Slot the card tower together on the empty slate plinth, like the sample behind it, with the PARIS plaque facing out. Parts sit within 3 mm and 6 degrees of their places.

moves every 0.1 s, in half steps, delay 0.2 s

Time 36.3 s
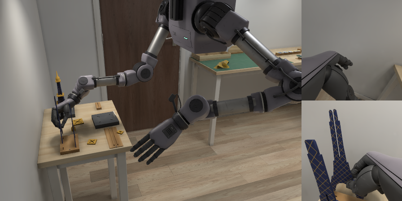C525 R391655508508574434406485471000t515541623i521553625m505552625r488543556l472540551e487610567 L491632435449577540561500579096t515512623i526395624m505394625r484394622l460398603e612581435

hold
R500500500
hold
B499493504
B498480510
B498466516
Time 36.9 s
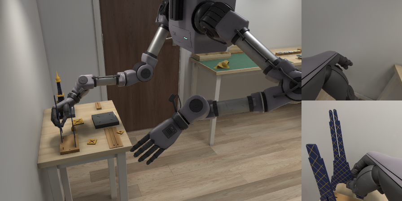C525 R391654508509574434406485471000t515541623i521553625m505552625r488543556l472540551e487610567 L491632435449577540561500579096t515512623i526395624m505394625r484394622l460398603e612581435

B497454522
B496445527
B496440529
B496438530
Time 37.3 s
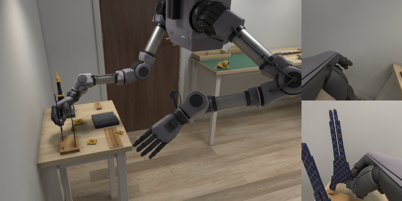C525 R389654513511574434407485467000t515541623i521553625m505552625r488543556l472540551e483610577 L493632444448577537558500582096t515512623i526395624m505394625r484394622l460398603e613581450

B496440529
B497449525
R503500494 B497457521
B498469515
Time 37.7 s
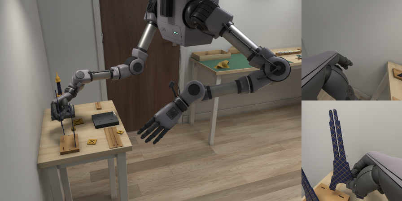C525 R385654526517575436410485459000t515541623i521553625m505552625r488543556l472540551e473610596 L495632466444576533550499587096t515512623i526395624m505394625r484394622l460398603e614581481

B499483508
hold
hold
hold
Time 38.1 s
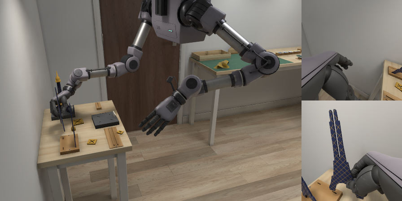C525 R383654532520574436412485454000t515541623i521553625m505552625r488543556l472540551e467610606 L495633477443576530546499589096t515512623i526395624m505394625r484394622l460398603e614581499

hold
hold
hold
R507498505500498500500
